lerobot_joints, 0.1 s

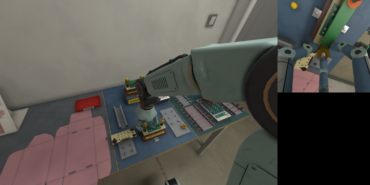R joints -7 -1 121 -2 48 -170, 349 42 108, 0 0 -100, -100 3 0, 32, tips 0 -24 147, 21 12 147, -21 12 147. Torso joints 153. Base. Camera 61 181 611, 70 -26 -66, -34 -94 0
{"j1.pos": -6.8, "j2.pos": -0.9, "j3.pos": 121.4, "j4.pos": -1.6, "j5.pos": 48.0, "j6.pos": -170.4, "grip.pos": 23, "thumb_x.pos": 0.0, "thumb_y.pos": -24.0, "thumb_z.pos": 146.6, "index_x.pos": 21.0, "index_y.pos": 12.0, "index_z.pos": 146.7, "middle_x.pos": -21.0, "middle_y.pos": 11.8, "middle_z.pos": 146.8, "t1.pos": 153.2, "forward.pos": 0.0, "left.pos": 0.0, "turn_left.pos": 0.0}

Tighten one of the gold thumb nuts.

{"j1.pos": -6.8, "j2.pos": -0.9, "j3.pos": 121.4, "j4.pos": -1.6, "j5.pos": 48.0, "j6.pos": -168.3, "grip.pos": 15, "thumb_x.pos": 0.0, "thumb_y.pos": -19.0, "thumb_z.pos": 146.6, "index_x.pos": 16.1, "index_y.pos": 9.1, "index_z.pos": 146.7, "middle_x.pos": -16.0, "middle_y.pos": 8.8, "middle_z.pos": 146.9, "t1.pos": 153.2, "forward.pos": -0.1, "left.pos": 0.1, "turn_left.pos": 0.0}
